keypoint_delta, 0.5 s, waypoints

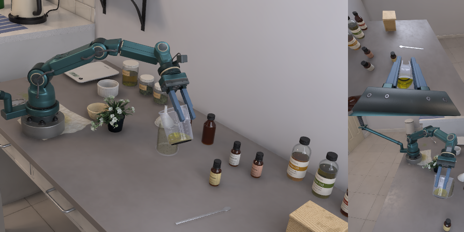R 95 600 1149, 39 61 -69, -87 0 -49, 27. Camera 1562, 4 46 88, 100 -9 0

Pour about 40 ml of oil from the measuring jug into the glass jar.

R518510513491487486539487510
